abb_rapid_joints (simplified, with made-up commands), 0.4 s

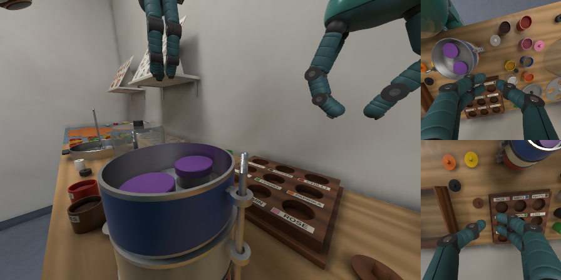R joints 109 24 -67 79 100 -100 -8, 425 69 229, 0 -1 -100, 5 100 -1, 17, tips 0 -17 145, 12 17 147, -12 16 147. L joints 96 98 -55 127 -58 103 132, 292 303 288, -1 1 -100, 26 96 1, 17, tips 0 18 146, 12 -16 147, -12 -17 147. Torso joints 484. Base. Head 46 14. Camera 175 65 230, 67 70 -25, 72 -70 0
T_ROB_R: MoveAbsJ [108.6,23.7,-66.9,79.0,100.4,-99.5,-7.6], v10, fine, tool0;
T_ROB_R: g_MoveTo 16.7;
T_ROB_R: Set_thumb [0.0,-17.3,145.3];
T_ROB_R: Set_index [11.5,16.6,146.8];
T_ROB_R: Set_middle [-11.5,16.4,146.5];
T_ROB_L: MoveAbsJ [96.1,98.3,-55.1,127.3,-58.0,102.9,131.5], v10, fine, tool0;
T_ROB_L: g_MoveTo 17.0;
T_ROB_L: Set_thumb [0.0,17.6,145.7];
T_ROB_L: Set_index [11.5,-16.4,146.5];
T_ROB_L: Set_middle [-11.5,-16.6,146.6];
Set_torso [483.8];
Set_base [0.0,0.0,0.0];
Set_head [45.8,14.3];

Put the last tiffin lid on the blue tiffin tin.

T_ROB_R: MoveAbsJ [108.9,23.4,-66.9,79.3,100.4,-99.5,-7.0], v150, fine, tool0;
T_ROB_R: g_MoveTo 17.0;
T_ROB_R: Set_thumb [0.0,-17.4,145.1];
T_ROB_R: Set_index [11.5,17.2,146.7];
T_ROB_R: Set_middle [-11.5,16.7,146.6];
T_ROB_L: MoveAbsJ [96.0,99.3,-55.0,127.7,-57.8,102.6,131.1], v150, fine, tool0;
T_ROB_L: g_MoveTo 16.8;
T_ROB_L: Set_thumb [0.0,17.5,145.7];
T_ROB_L: Set_index [11.5,-16.3,146.5];
T_ROB_L: Set_middle [-11.5,-16.9,146.6];
Set_base [39.8,-23.1,0.0];
